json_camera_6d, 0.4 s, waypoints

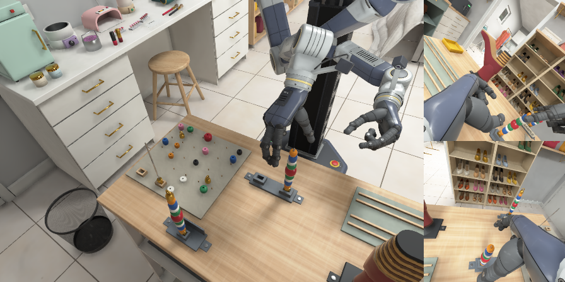R 185 19 620, 28 86 42, -85 43 -31, 96, tips 15 -12 123, 24 106 124, 6 106 125, -10 40 66, -22 39 59. L 346 -8 641, -91 41 -4, -32 -65 68, 21, tips 15 -21 125, 15 -72 125, 6 -44 74, -10 -40 66, -22 -39 60. Base. Camera 652, -9 -70 -71
{"right": {"position": [0.185, 0.019, 0.620], "rotation": [0.451, 0.267, -0.851, -0.846, 0.431, -0.313], "gripper": 0.096, "thumb": [0.015, -0.012, 0.123], "index": [0.024, 0.106, 0.124], "middle": [0.006, 0.106, 0.125], "ring": [-0.010, 0.040, 0.066], "little": [-0.022, 0.039, 0.059]}, "left": {"position": [0.346, -0.008, 0.641], "rotation": [-0.258, -0.635, -0.728, -0.323, -0.654, 0.684], "gripper": 0.021, "thumb": [0.015, -0.021, 0.125], "index": [0.015, -0.072, 0.125], "middle": [0.006, -0.044, 0.074], "ring": [-0.010, -0.040, 0.066], "little": [-0.022, -0.039, 0.060]}, "base": [0.000, 0.000, 0.000]}

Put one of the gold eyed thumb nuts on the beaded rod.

{"right": {"position": [0.170, 0.000, 0.630], "rotation": [0.443, 0.279, -0.852, -0.853, 0.425, -0.304], "gripper": 0.075, "thumb": [0.015, 0.005, 0.124], "index": [0.024, 0.091, 0.125], "middle": [0.006, 0.094, 0.125], "ring": [-0.010, 0.040, 0.066], "little": [-0.021, 0.039, 0.059]}, "left": {"position": [0.315, -0.003, 0.641], "rotation": [-0.259, -0.634, -0.728, -0.323, -0.654, 0.684], "gripper": 0.021, "thumb": [0.015, -0.021, 0.125], "index": [0.015, -0.072, 0.125], "middle": [0.006, -0.044, 0.074], "ring": [-0.010, -0.040, 0.066], "little": [-0.021, -0.039, 0.060]}, "base": [0.000, 0.000, 0.000]}
